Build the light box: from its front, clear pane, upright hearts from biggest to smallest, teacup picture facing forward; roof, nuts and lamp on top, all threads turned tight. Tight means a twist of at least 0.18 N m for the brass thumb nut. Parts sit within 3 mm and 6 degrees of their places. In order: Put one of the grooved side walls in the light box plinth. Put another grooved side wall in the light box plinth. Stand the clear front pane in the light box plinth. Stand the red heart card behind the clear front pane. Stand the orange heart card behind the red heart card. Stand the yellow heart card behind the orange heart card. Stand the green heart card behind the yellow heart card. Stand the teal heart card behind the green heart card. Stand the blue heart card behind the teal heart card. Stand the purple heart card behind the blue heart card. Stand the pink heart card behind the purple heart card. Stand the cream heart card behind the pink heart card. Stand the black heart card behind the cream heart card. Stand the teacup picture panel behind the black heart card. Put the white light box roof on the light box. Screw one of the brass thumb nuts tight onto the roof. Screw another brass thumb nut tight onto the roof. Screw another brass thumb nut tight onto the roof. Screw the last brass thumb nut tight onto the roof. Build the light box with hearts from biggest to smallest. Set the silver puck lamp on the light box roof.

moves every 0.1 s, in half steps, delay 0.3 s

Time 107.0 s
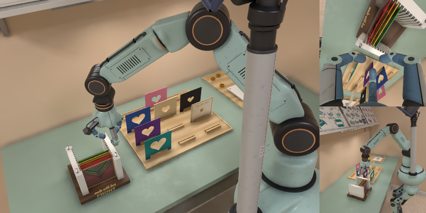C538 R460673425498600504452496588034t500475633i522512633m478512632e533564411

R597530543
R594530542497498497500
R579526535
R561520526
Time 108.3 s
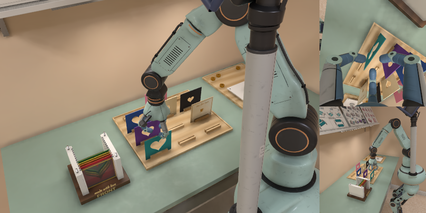C538 R495683440500600501451499587034t500475633i522512633m478513632e548556418

R497532510i496498500m504498500
R500530504t500500499i499499500m502499500
R500526500t500501498i497498498m503498498
R500522500498502501500t500501500i498499500m502499500
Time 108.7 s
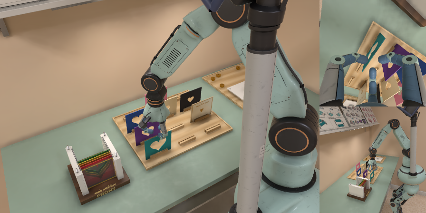C538 R494688441500600500451499587025t500481633i518511633m482511632e545558420

R502514499t500502499i496498498m503498498
R500506500500500500500t500504498i493496496m507496497
R500500500t500501500i498499499m501499500
Rt500503499i496497498m504498498
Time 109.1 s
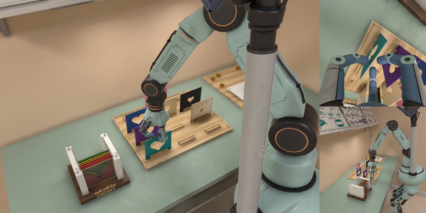C538 R494692441500600500452500588021t500482632i516509632m484510632e543560422

Rt500502502i499499503m501499503
Rt500503501
Rt500503502i498499503m502499503
Rt500504501i497498501m504498501
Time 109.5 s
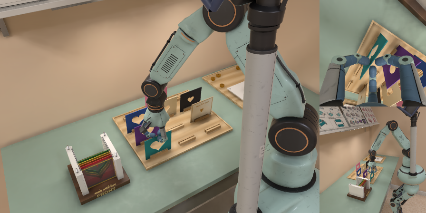C538 R494692441500600500451500587012t500485631i511507630m488507630e543561422

Rt500504500i496498500m504498500
Rt500505500i495497500m505497500
Rt500500499i499500500m505497500
Rm505497499
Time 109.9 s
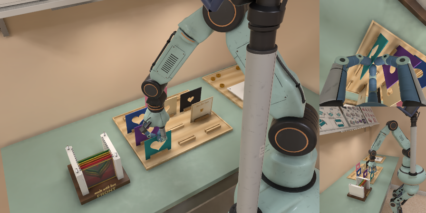C538 R494692441500600500451500587006t500489633i509505633m491505633e543561422

Rt500503497i496497496m504497496
Rt500507496i491495493m507495493
Rt500510494i488493490m509494490
Ri490494492
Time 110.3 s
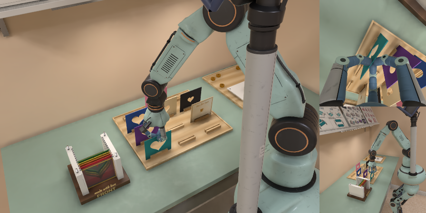C538 R494692441500600500451500587003t500488633i508505633m494504634e543561422

Rt500508495
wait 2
R500476500
R499448498
R490420495
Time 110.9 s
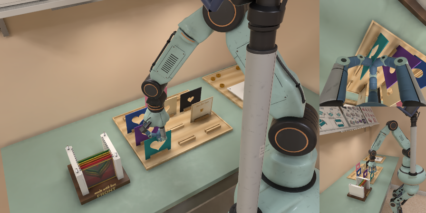C538 R494692442500600500451500587000t500490632i506505632m494504632e543561422

R478406491
R455408482t500508495
R437418474500500500500
R422430469502500499500
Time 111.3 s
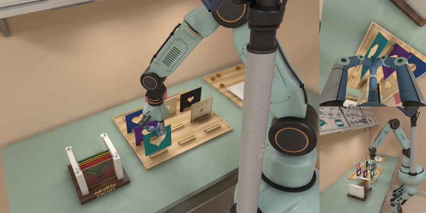C538 R493680441499600500451500587000t500490632i506504632m494504632e550554417

R415438465503500501500
R409452461m509494492
R404466459503502501500
R399478458
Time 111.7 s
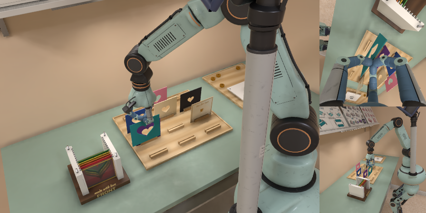C538 R479662435500600501451499587000t500491632i506504632m494504632e548554413

R399486458501500504500
R399490458501500504500
R401490458
R418492464503500501500
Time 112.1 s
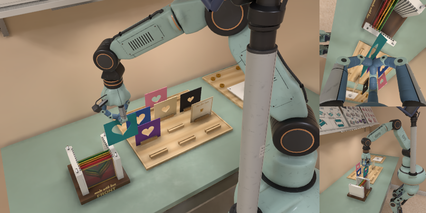C538 R460656428499600503452497588000t500491632i506504632m494504632e539559411

R440494475
R467496487
hold
R500500500
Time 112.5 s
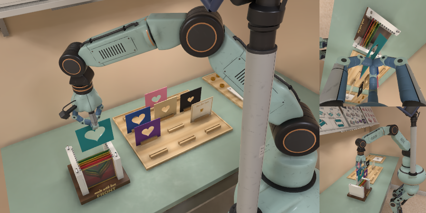C538 R440653419499600504452496588000t500491632i506504632m494504632e524571407

hold
hold
hold
hold
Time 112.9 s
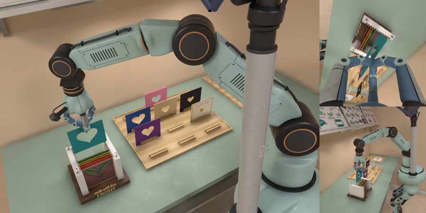C538 R436653417498600505452495588000t500491632i506504632m494504632e521574406

R495510498495502493500
R490520495492502484500
R490524497
R496520500499500496500
R502512499
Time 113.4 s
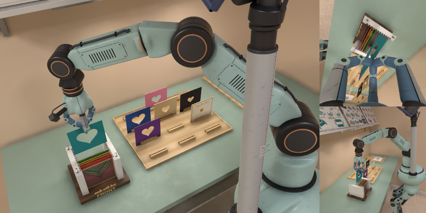C538 R435654417502600502453499588000t500491632i506504632m494504632e520575406

R502510499
R497510499
R495510498
R495510498
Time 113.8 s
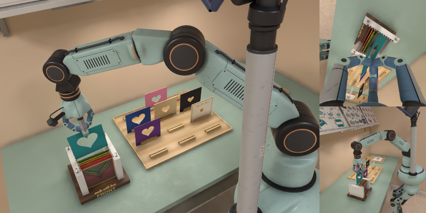C538 R434658416505600501453502588000t500491632i506504632m494504632e516581406

R498512501
R505522502497500503500
R510534505495500508500
R511548507495500508500
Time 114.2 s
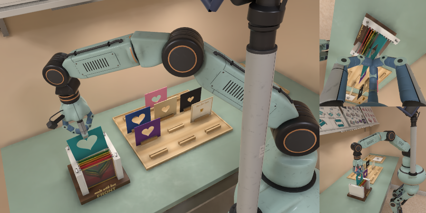C538 R434660416506600501453502588000t500491632i506504632m494504632e515582406

R508562505496500508500
R503568501
R502564499
R502558499
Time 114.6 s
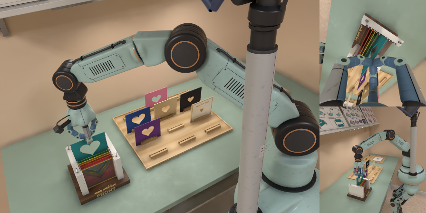C538 R436671417500600497453502588000t500491632i506504632m494504632e517580408

R500550500
R500532500
R500516500
hold
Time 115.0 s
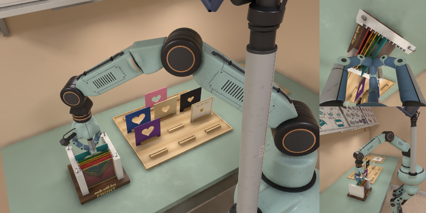C538 R436684417500600497453502588000t500491632i506504632m494504632e514585409

hold
hold
R500498500t500504497i495497496m505497496
R500494500t500500501i499500500m501500500
R501476502t500498500i502501500m498501500
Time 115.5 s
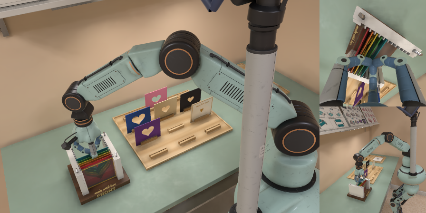C538 R436686417499600497453502588000t500491632i506504632m494504632e513585409

R505456507t500495500i504502500m496502500
R517444528t500488500i510506500m490506500
R532444552t500486500i514508500m486508500
R544458573i512506501
